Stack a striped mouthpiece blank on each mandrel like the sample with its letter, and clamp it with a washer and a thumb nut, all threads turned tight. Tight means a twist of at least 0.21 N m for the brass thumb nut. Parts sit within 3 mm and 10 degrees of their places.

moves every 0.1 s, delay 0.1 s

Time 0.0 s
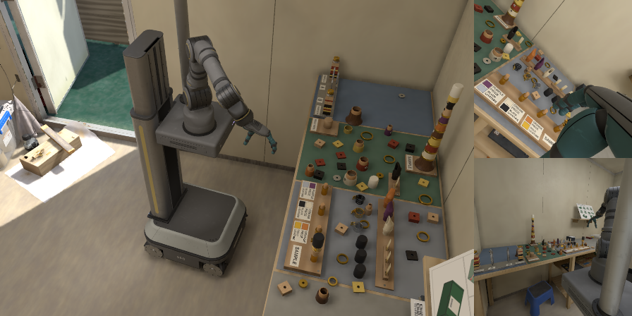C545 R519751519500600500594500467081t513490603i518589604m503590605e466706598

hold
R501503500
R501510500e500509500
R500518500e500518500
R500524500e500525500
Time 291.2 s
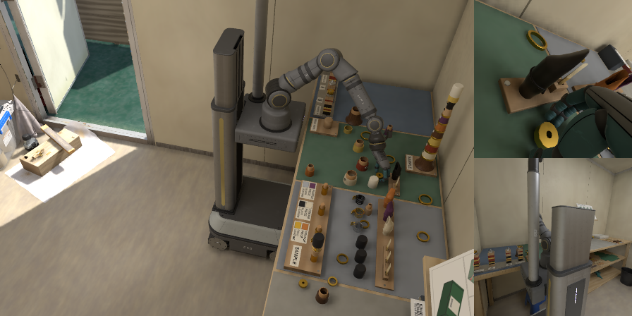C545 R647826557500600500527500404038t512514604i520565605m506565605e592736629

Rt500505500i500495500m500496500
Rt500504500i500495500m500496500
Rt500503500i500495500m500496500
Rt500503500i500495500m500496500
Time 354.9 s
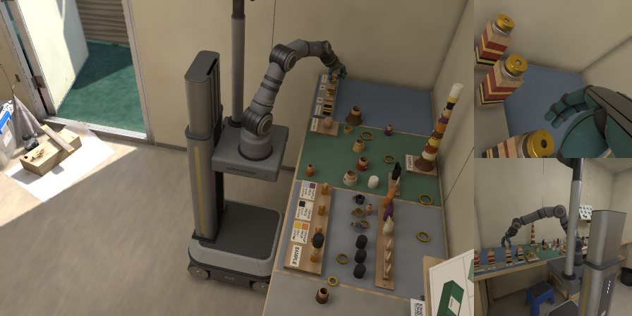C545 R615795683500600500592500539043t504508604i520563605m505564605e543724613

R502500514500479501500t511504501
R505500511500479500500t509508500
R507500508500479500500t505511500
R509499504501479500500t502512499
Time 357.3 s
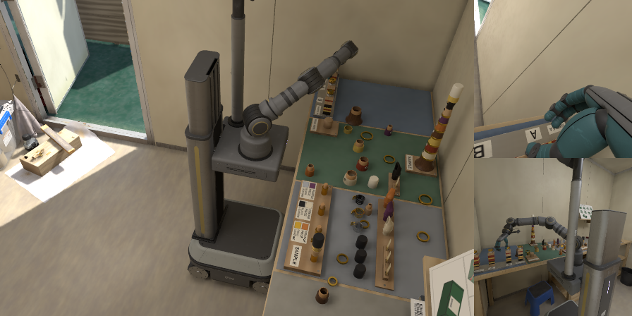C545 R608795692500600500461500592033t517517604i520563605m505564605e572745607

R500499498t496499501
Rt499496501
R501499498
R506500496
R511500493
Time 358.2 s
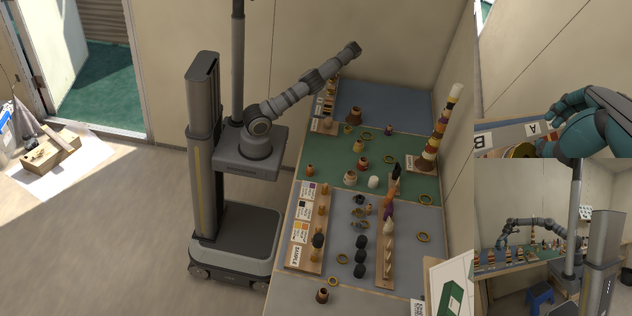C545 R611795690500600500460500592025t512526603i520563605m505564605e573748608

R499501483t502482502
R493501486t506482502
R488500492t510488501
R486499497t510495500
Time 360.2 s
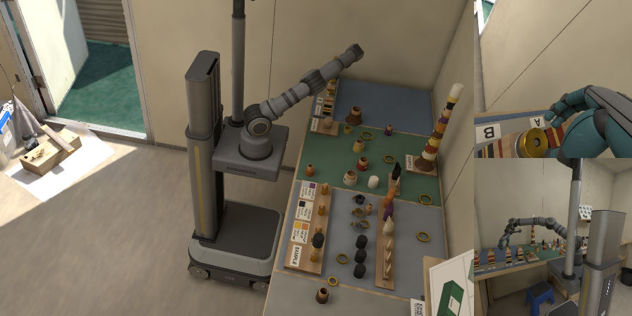C545 R612795685500600500460500592033t501518603i520563605m505564605e574746604

R487499501t510495501
R489499505t512501501
R492500509t513506501
R495500512t511512501
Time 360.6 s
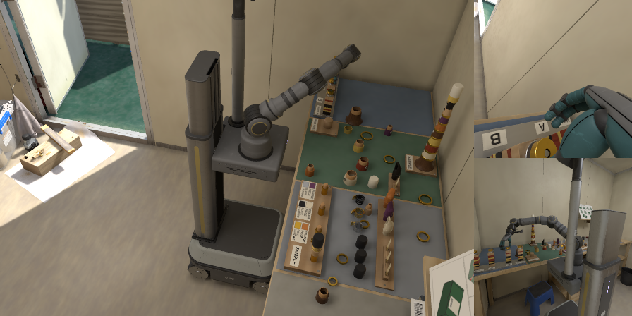C545 R608795685500600500460500592049t506501604i520563605m505564605e572743601

R500500513t507516500
R506499513t502519500
R513499513t499519499
R518500512t494515499
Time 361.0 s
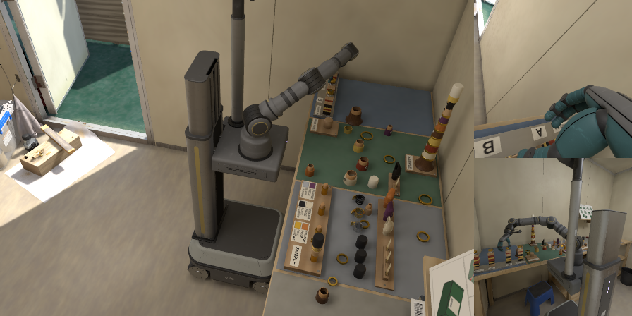C545 R607795689500600499460501592042t525508604i520563605m505564605e572745605

R521501502t492508500
R519501491t492501500
R512499481t492495501
R505499476t494493501
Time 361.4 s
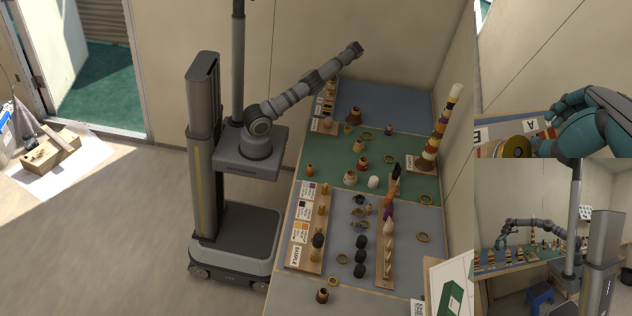C545 R614796691500600499460500592027t518523604i520563605m505564605e574751611

R495499476t496493501
R489499479t499494501
R490498486t500497500e498488481
Rt501499500
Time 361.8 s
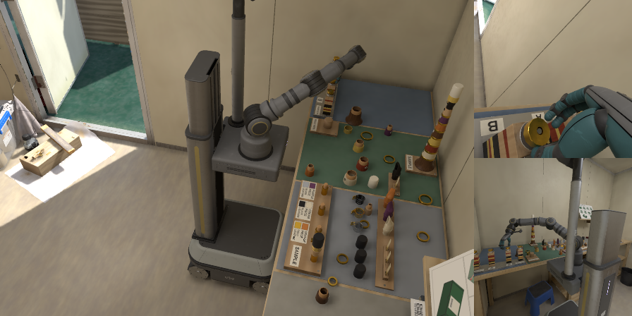C545 R614795683500600500460500592035t512516605i520563605m505564605e574746602

hold
R500499499
hold
Rt500504500i500498501m500497500
Rt500506500i500496501m500495500
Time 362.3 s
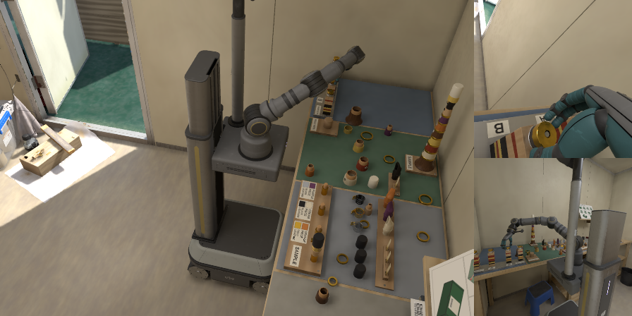C545 R612795681500600500460500592036t512515605i520563605m505563605e574745600

Ri500496500m500495500
Rt500502500i500494500m500494500
Rt500499500i500494500m500494500
Ri500494500m500494500
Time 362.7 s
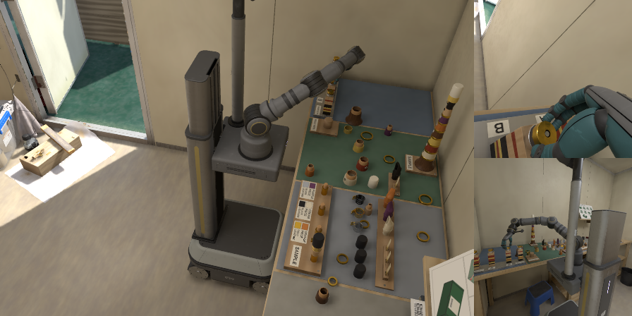C545 R612795681500600500460500592026t512519605i520557606m505557606e574745600

R500499499t500502499i500498499m500499499
Rt501509499i499498499m500498499
R500499498t501514497i499496499m500496498
Rt502516496i499493498m500493497
hold
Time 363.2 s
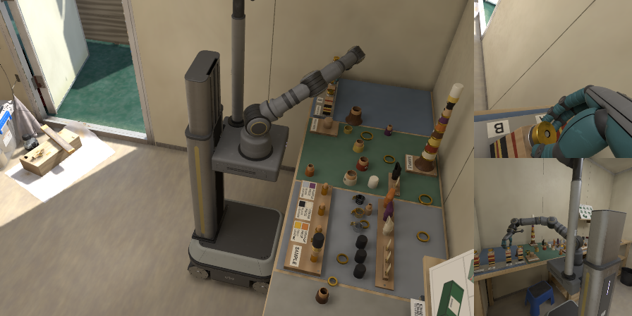C545 R612795681500600500460500592023t512520604i520556606m506556605e574745600

Ri499491497m499492497
Ri499492498
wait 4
R499498499
hold
hold
R499498499500519500500t503522493i498489496m500490496
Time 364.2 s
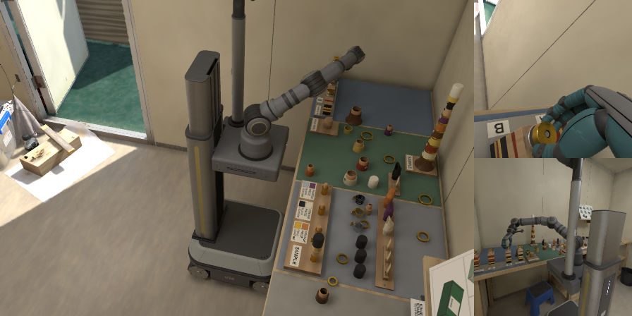C545 R612795681500600500460500592022t512520604i520555605m505555605e574745600

R499498500500537500500t504529489i497485495m500486494
R498498499500550500500t505530489
R498498499500552500500i498485495
R498499499500553500500
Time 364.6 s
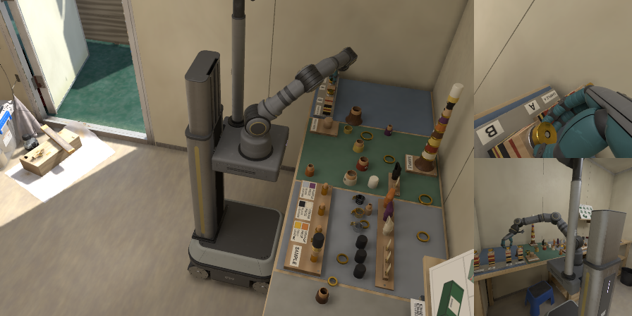C545 R612795681499600499504501600021t511521604i519554605m505554605e568736596

R498499499500551499500
R498498499501543499500
R498497499501533499500
R498498500501526500500
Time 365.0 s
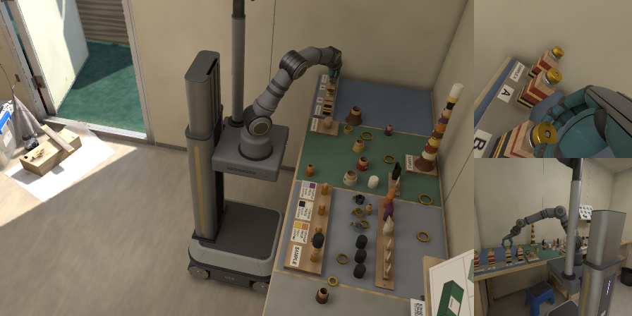C545 R612795681500600500559500581021t510521604i521554605m505554605e552724601

R498498500500524500500
R498498500500524500500
R498498500500523500500t508529488m499485493
R498498500500523500500
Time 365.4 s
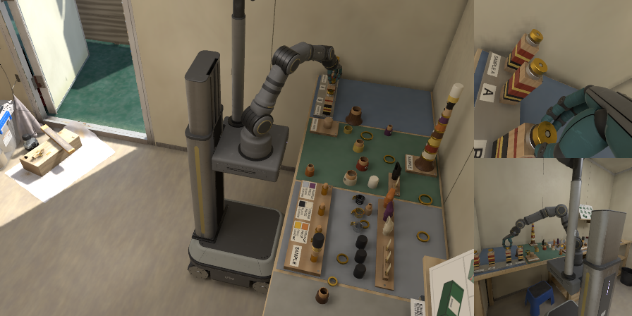C545 R612795681499600500581500559021t509522604i521554605m506555605e545722606

R499498500499523500500
R499498500499524499500
R499498500500524499500t509528489i497484494
R498498500500524500500
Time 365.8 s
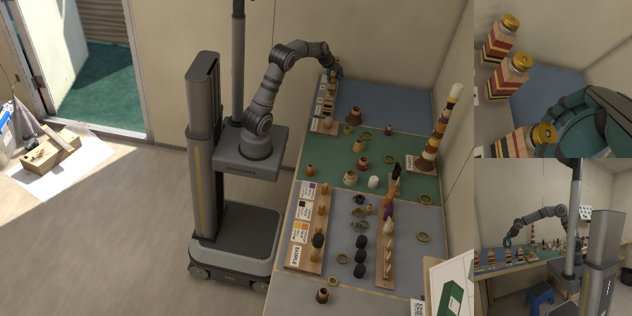C545 R612795681500600500594500533020t510522604i521555606m505555605e542723611

R498498500500523500500
R499498501500518500500
R498498500499513500500t510529489
R498498500500509500500
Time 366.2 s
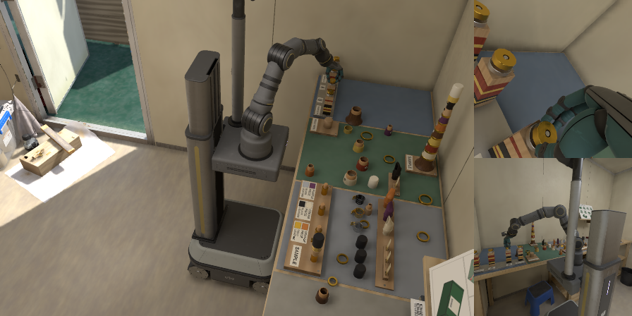C545 R612795681500600500600500508020t509522604i521554605m505555605e541724615

R499498500500509500500
R499498500500508500500t511529489i496483494
R499498501499508500500
R498498501500508500500
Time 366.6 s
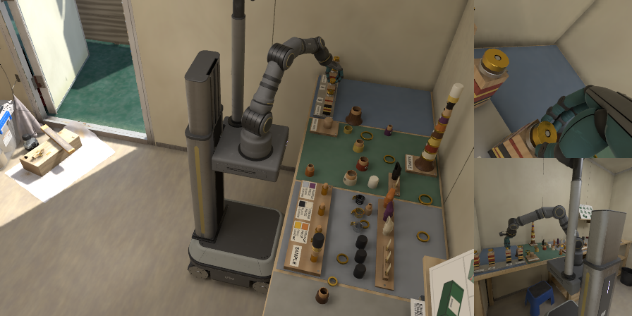C545 R612795681500600500600500498021t510522604i521555606m505555605e541725618

R499498500500508500500t512529488
R499498500500508500500
R499498499499509500500
R498498499499509500500t503527489m499483492
